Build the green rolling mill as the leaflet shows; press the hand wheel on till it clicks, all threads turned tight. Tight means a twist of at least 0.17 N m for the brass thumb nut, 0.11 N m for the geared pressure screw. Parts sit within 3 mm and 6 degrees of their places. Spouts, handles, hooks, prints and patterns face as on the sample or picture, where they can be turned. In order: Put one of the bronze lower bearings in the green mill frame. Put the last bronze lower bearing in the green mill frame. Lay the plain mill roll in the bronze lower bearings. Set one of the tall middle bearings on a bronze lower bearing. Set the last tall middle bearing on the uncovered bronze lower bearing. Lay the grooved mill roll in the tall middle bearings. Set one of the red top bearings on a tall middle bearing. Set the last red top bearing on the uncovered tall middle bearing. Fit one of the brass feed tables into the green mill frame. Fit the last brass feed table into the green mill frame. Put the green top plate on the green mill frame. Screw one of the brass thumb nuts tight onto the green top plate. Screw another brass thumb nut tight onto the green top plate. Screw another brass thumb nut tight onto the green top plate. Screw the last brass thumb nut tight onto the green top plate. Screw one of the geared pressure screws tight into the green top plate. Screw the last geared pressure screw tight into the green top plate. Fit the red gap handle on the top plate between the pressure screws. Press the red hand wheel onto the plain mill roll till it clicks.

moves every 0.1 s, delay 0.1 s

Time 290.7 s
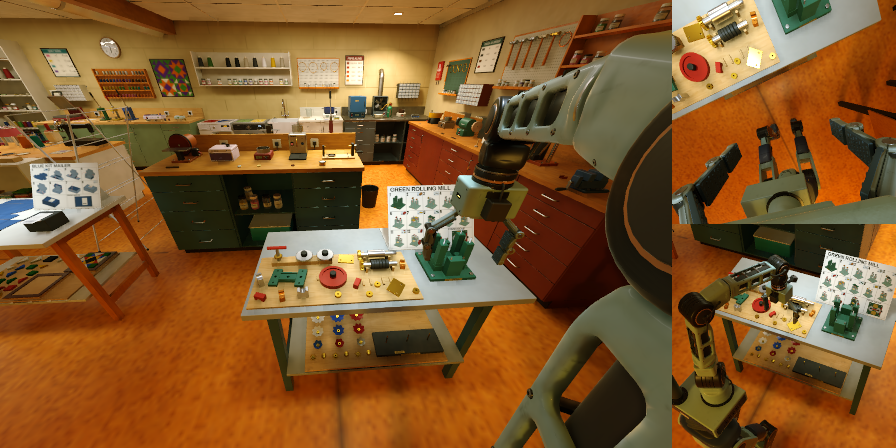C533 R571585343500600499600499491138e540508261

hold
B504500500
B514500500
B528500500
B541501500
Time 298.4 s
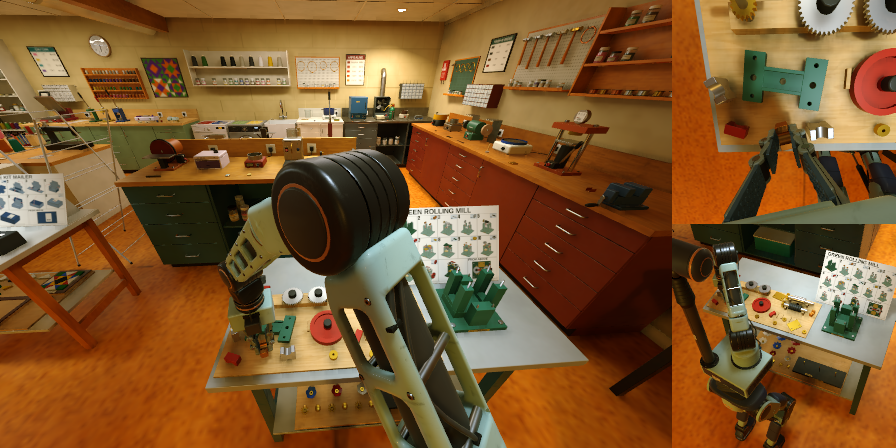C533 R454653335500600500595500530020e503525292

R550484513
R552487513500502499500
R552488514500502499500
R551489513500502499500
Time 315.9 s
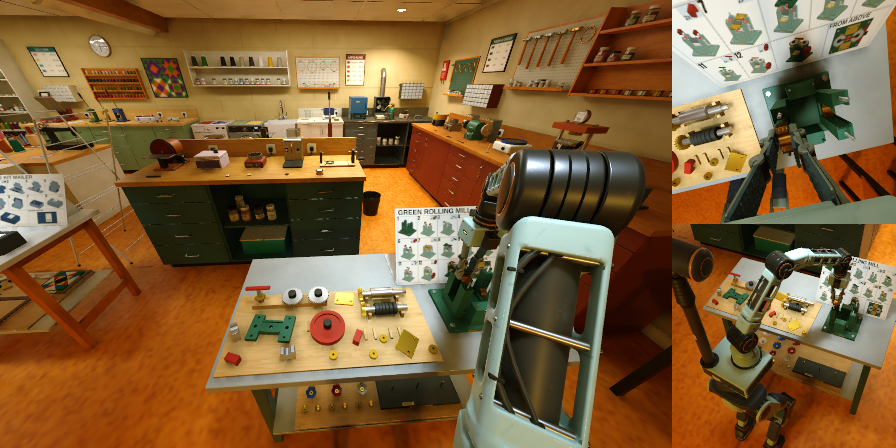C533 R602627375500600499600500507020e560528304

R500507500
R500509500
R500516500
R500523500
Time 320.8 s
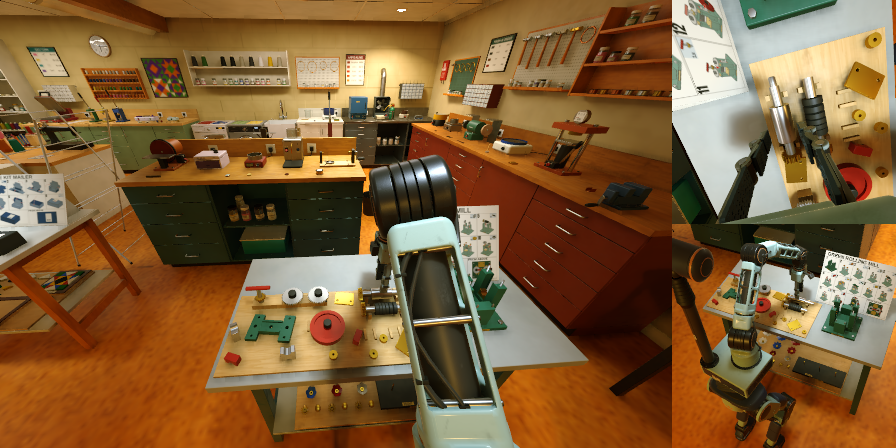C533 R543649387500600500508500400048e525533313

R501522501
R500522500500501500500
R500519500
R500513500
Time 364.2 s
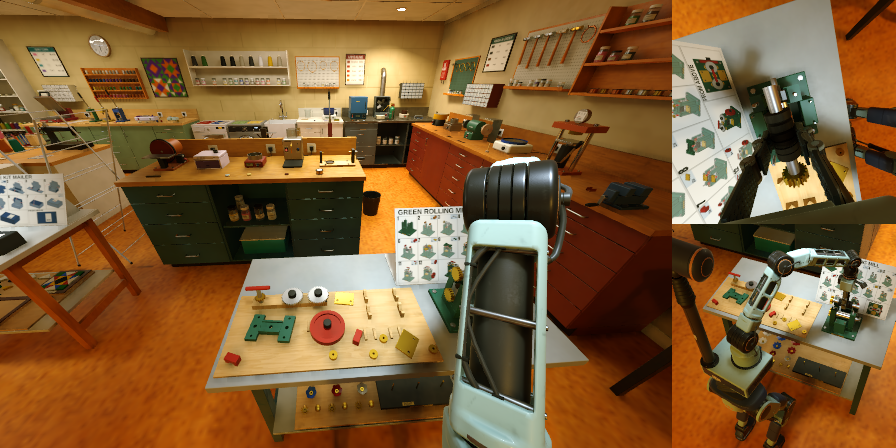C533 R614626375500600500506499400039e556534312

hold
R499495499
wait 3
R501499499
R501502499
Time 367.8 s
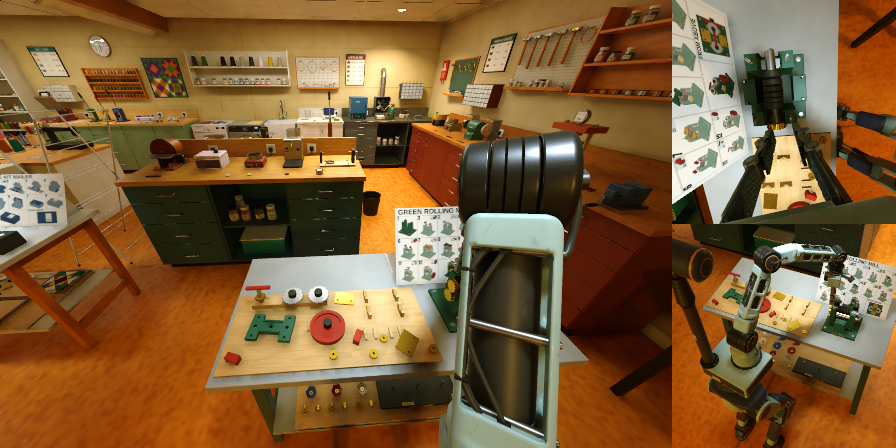C533 R596621369501600500528500404032e546523302

R452519486500484501500
R454520486500485501500
R453520486500484500500
R453519486500484500500
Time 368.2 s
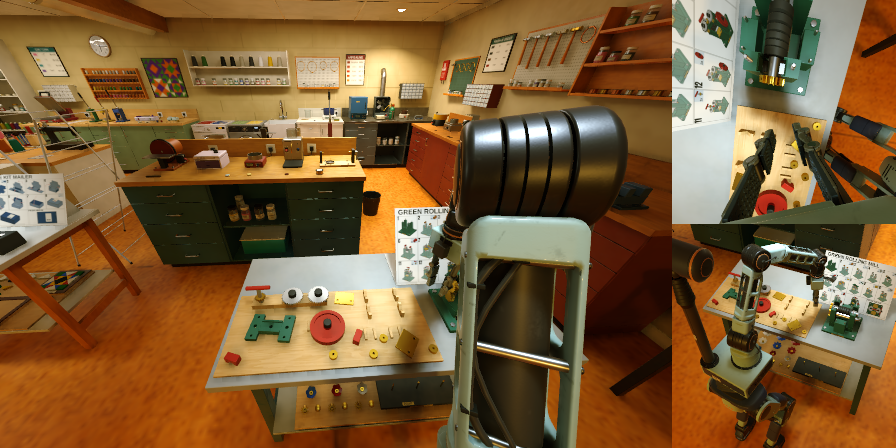C533 R575629363501600500551500414032e539518294

R453520485499484501500
R454520486499484501500
R455520487500484500500
R454520486500484500500
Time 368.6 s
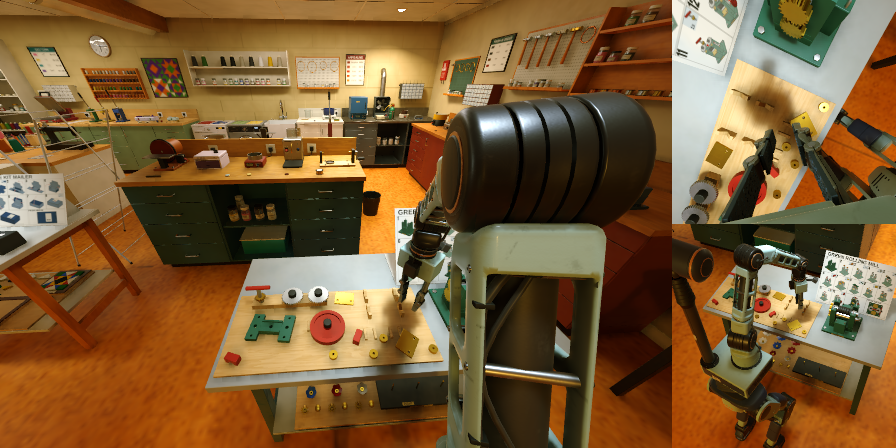C533 R554638357501600500570499429032e534516289

R453520486500485501500
R455519486500485501500
R458518487500485501500
R462516488500487501500
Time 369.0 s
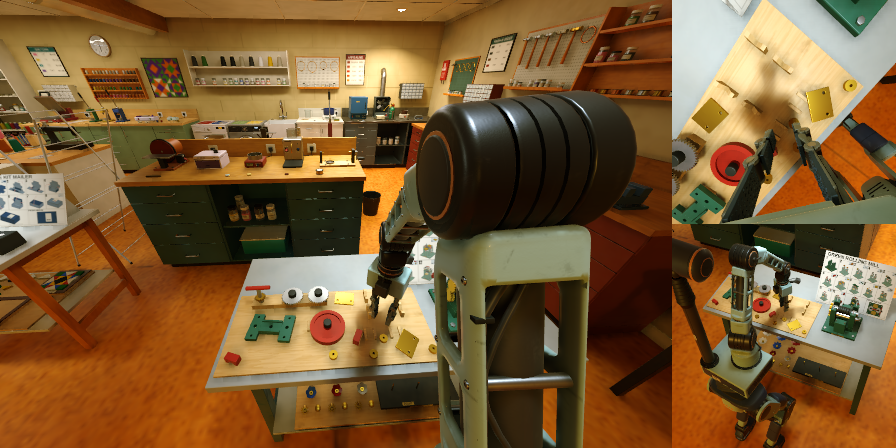C533 R534646351501600500585500448032e529515287

R471512491500490501500
R481508494500494500500
R490504498500497500500
hold
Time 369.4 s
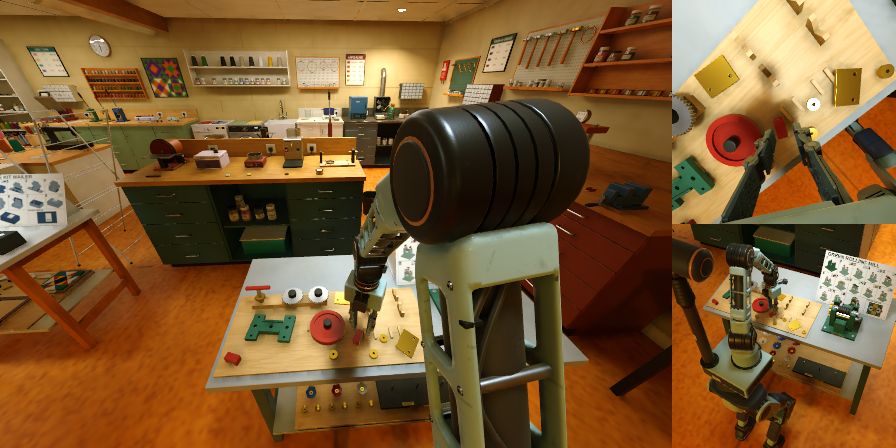C533 R521652347500600500592500461032e525516288

hold
hold
hold
R500500499
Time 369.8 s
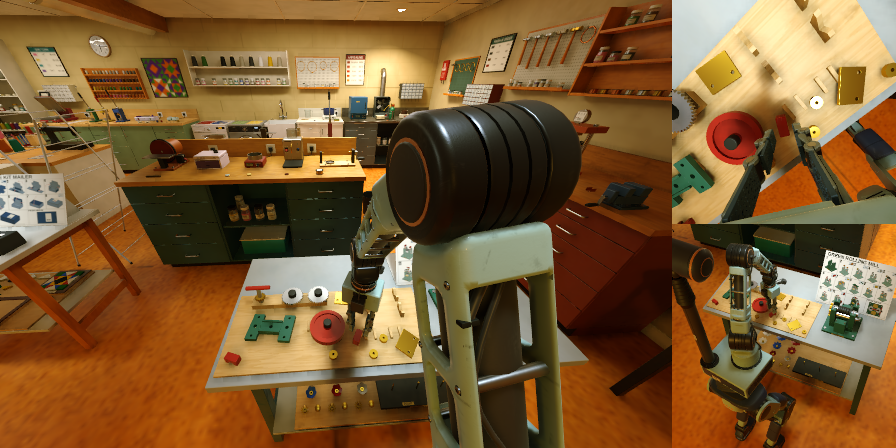C533 R520652347500600500593500463032e525517288

R500501500
R500505501500501500500
R499510502500502500500
R499515502500502500500
R499517501500502500500
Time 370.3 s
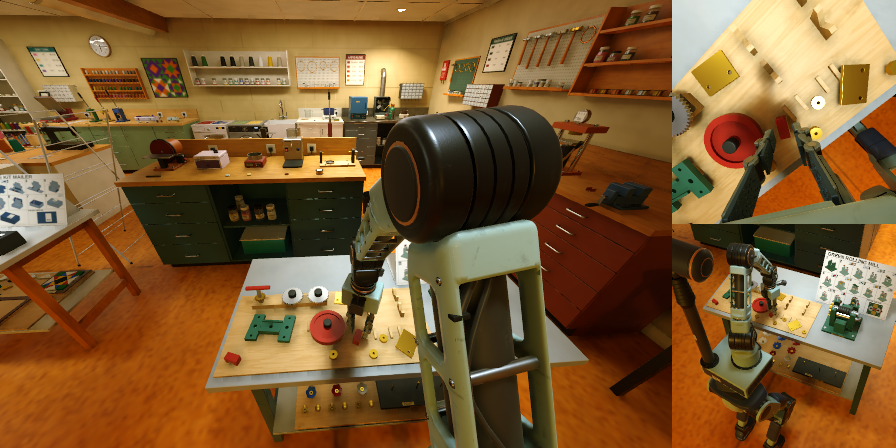C533 R519656347500600500592500461032e524517290

R500513500
R500507500
hold
hold
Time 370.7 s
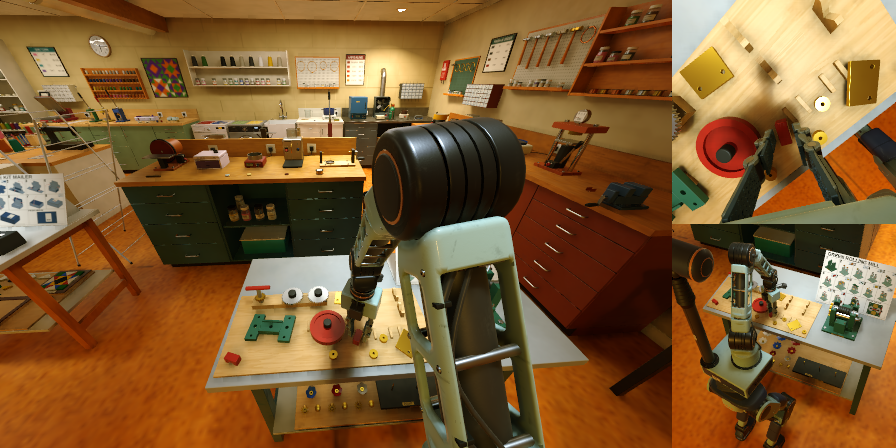C533 R519660347500600500592500460032e523520295

R500500500500500500479
hold
hold
hold
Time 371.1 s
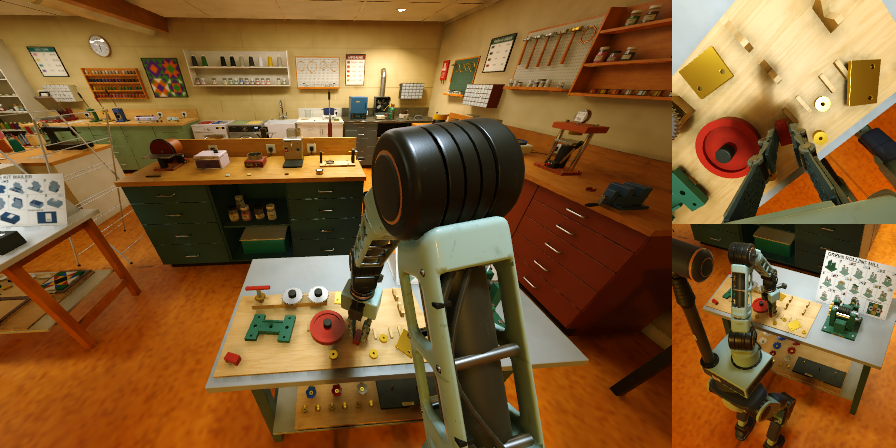C533 R519661347500600500592500460020e523520295

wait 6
R500501501
hold
hold
R501495501
R502488501
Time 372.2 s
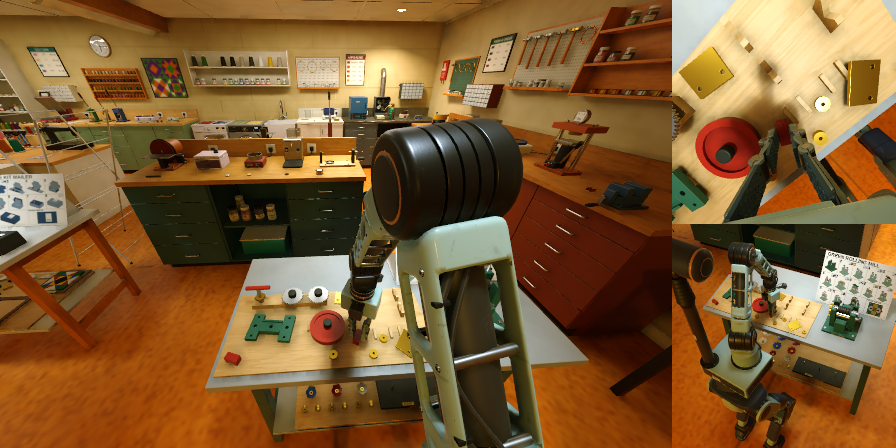C533 R519661348500600500591500460020e523520295

R507478502500499500500
R514471503500498500500
R527471507500497500500
R538475510500495500500
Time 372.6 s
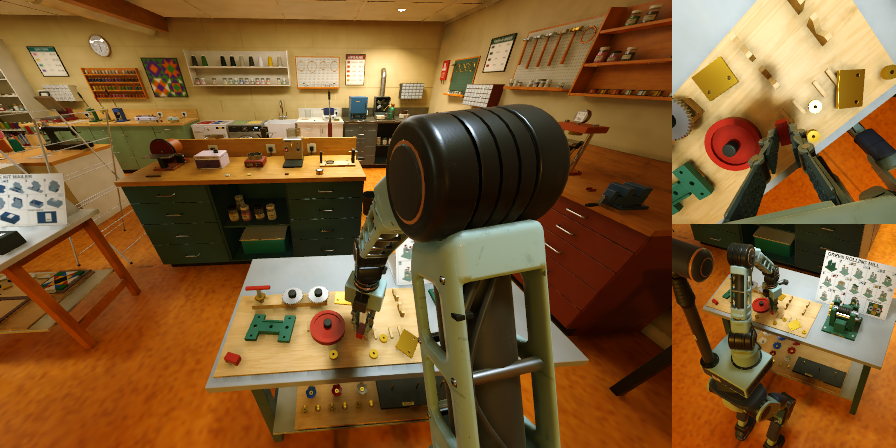C533 R523652349500600500592500461020e526517289

R544478512500494500500
R547478513500494500500
R547479512500495500500
R546480512500495499500
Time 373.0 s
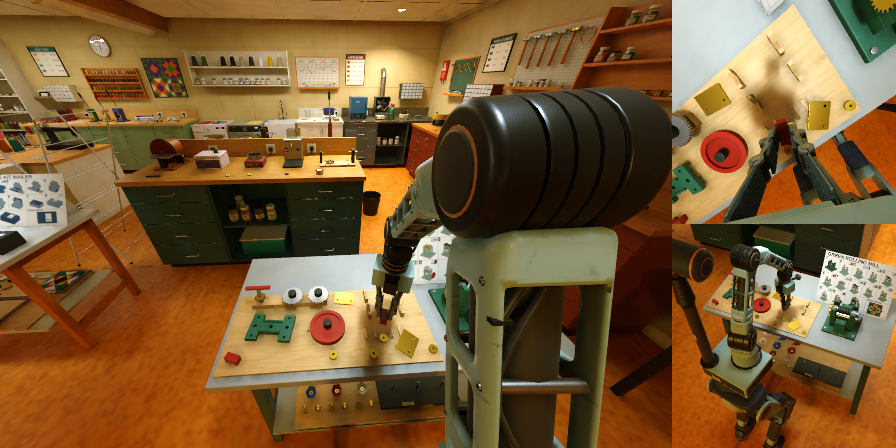C533 R541641353499600500595501469020e534515286

R546479513500494499500
R545480513500494499500
R547479513500494499500e509503509
R547479512500494499500
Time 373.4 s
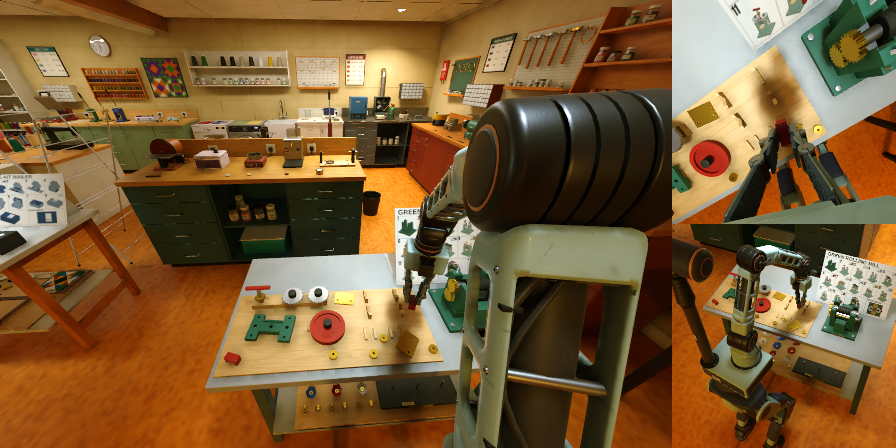C533 R559633358500600500597500476020e540515288

R545480512500494500500
R546480512500494499500
R546481513500495499500
R547481513500494499500
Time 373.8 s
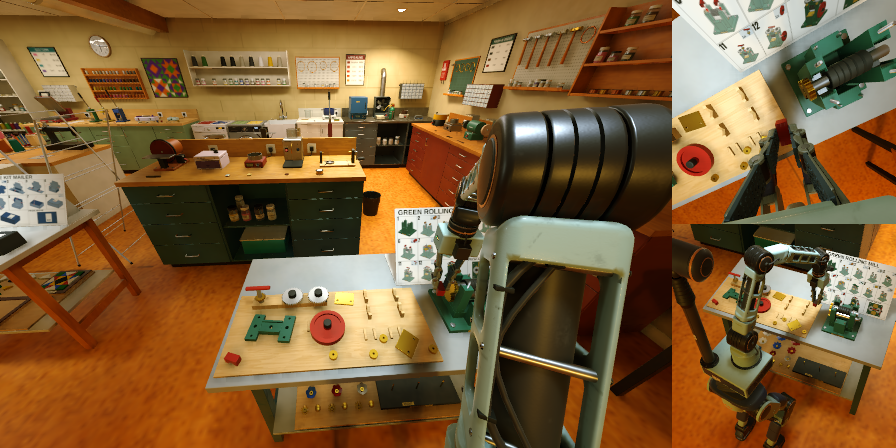C533 R582624364500600499599500486020e545518293

R548484513500494500500
R549487513501494500500
R550491514501494499500
R550493513500494499500
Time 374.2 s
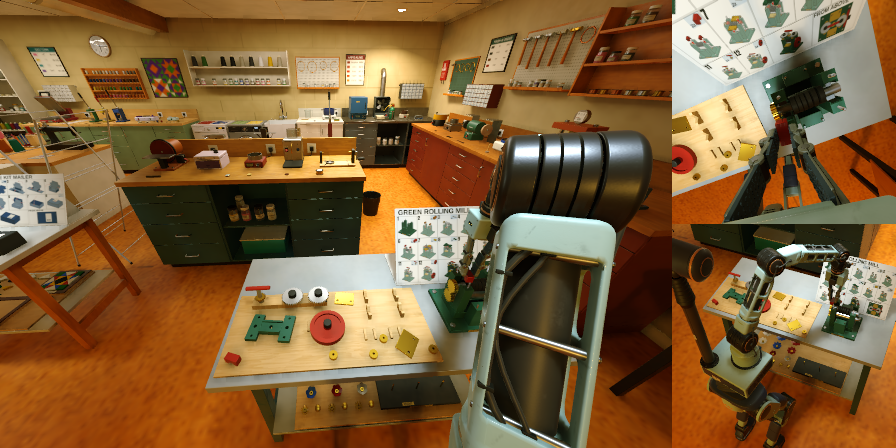C533 R600617369499600499600500494020e555524300

R548497513500494499500
R543501512501495499500
R531509509501496499500
R519516505
